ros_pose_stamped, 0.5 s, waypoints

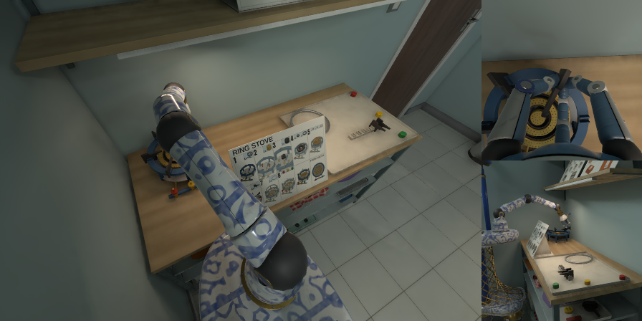R 785 28 962, 48 -4 -87, -48 -85 -23, 3, tips 0 -12 146, 6 6 143, -5 6 144. Base. Camera 7 117 1600, 55 -28 -79, -46 -89 0
pose: {position: {x: 0.7849, y: 0.0282, z: 0.9624}, orientation: {x: -0.929, y: 0.273, z: -0.246, w: 0.050}}
gripper: {position: 0.0032}
thumb: {thumb_x: 0.0000, thumb_y: -0.0121, thumb_z: 0.1463}
index: {index_x: 0.0063, index_y: 0.0063, index_z: 0.1433}
middle: {middle_x: -0.0047, middle_y: 0.0062, middle_z: 0.1439}
base: {forward: 0.0000, left: 0.0000, turn_left: 0.000}

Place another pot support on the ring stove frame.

pose: {position: {x: 0.7861, y: 0.0296, z: 0.9552}, orientation: {x: -0.926, y: 0.277, z: -0.251, w: 0.055}}
gripper: {position: 0.0051}
thumb: {thumb_x: 0.0000, thumb_y: 0.0069, thumb_z: 0.1353}
index: {index_x: -0.0095, index_y: -0.0057, index_z: 0.1310}
middle: {middle_x: 0.0123, middle_y: -0.0077, middle_z: 0.1299}
base: {forward: 0.0001, left: 0.0002, turn_left: 0.000}
